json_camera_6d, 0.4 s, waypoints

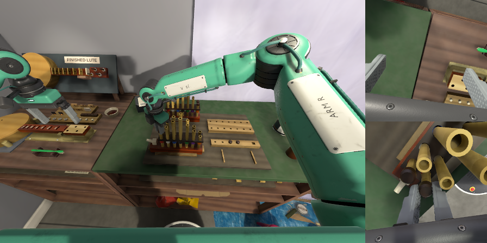R -110 41 589, 0 72 70, 74 47 -49, 18. L -467 -6 471, 0 72 70, -100 0 0, 110. Base. Camera 1526, 0 -72 -70
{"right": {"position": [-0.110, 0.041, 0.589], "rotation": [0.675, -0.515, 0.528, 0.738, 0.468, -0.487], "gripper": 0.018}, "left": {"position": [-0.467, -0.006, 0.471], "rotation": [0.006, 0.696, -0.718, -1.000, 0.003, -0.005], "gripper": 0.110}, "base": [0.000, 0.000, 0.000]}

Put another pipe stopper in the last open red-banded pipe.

{"right": {"position": [-0.109, 0.053, 0.600], "rotation": [0.675, -0.515, 0.528, 0.738, 0.467, -0.488], "gripper": 0.000}, "left": {"position": [-0.467, -0.006, 0.471], "rotation": [0.006, 0.697, -0.717, -1.000, 0.003, -0.006], "gripper": 0.110}, "base": [0.000, 0.000, 0.000]}
